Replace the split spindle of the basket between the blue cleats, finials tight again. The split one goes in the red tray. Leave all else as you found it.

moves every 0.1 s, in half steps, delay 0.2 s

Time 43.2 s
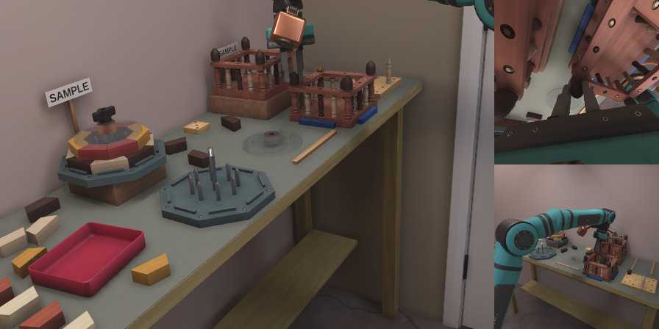C524 R521591573502597476600500509022

hold
R502498498500512500510
R502498498500556500508
R502496498500602500500
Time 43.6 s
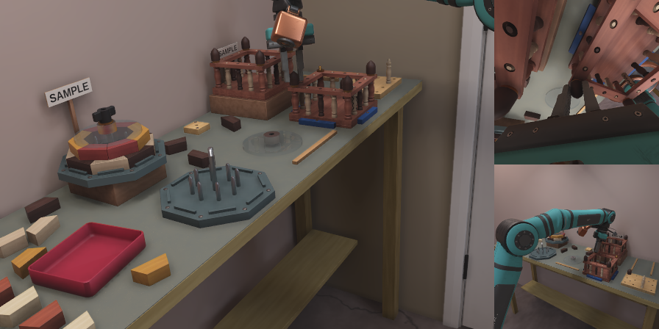C524 R521591573502597476600500510022

R502496498500632500500
R500496500500640500500
R500496500500640502500
R500498500502638502500
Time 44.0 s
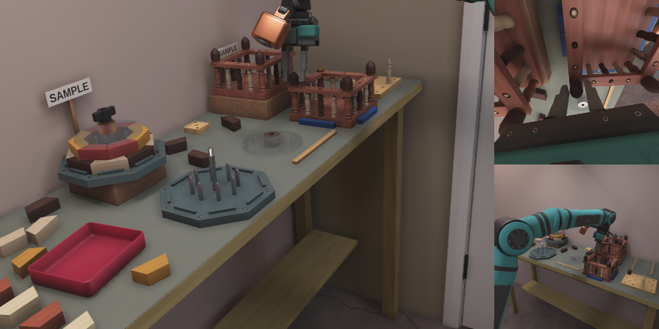C524 R521591573491597477593500463030

R500498500502634502500
R500496500502632502500
R500498500502628502500
R500496500502624500500
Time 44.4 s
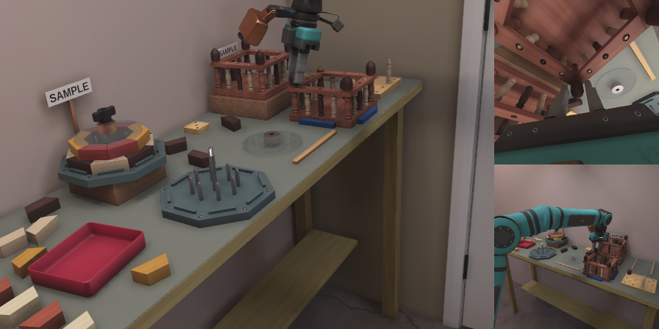C524 R521591573478597491535500406030

R500498500502620500500
R500496500502618500500
R502498498502618500500
R502496498502618500500
